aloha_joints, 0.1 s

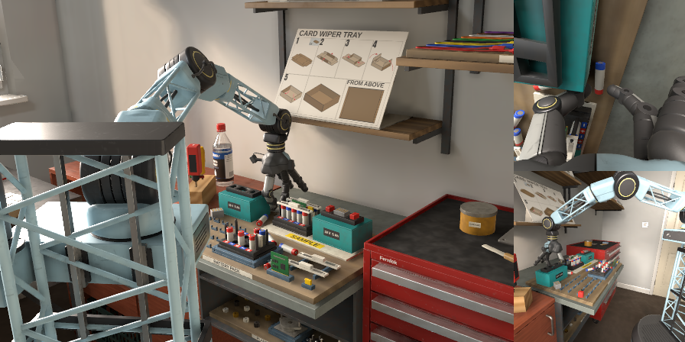R joints -4 75 -34 56 38 59 -1, 930 -158 920, 0 -1 -100, 89 -45 0, 27, tips 0 -26 176, 30 124 158, 0 24 178, -30 123 159. Torso joints 667. Base. Camera -934 -416 1633, 94 16 -31, 16 -99 -4
[-0.076, 1.304, -0.591, 0.970, 0.672, 1.030, -0.019, 0.18, 0.000, -0.026, 0.176, 0.030, 0.124, 0.158, 0.000, 0.024, 0.178, -0.030, 0.123, 0.159, 0.667, 0.000, 0.000, 0.000]

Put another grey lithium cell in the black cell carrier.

[-0.072, 1.318, -0.585, 0.966, 0.673, 1.017, -0.020, 0.18, 0.000, -0.026, 0.176, 0.030, 0.125, 0.157, 0.000, 0.024, 0.178, -0.030, 0.125, 0.157, 0.667, 0.000, 0.000, 0.000]
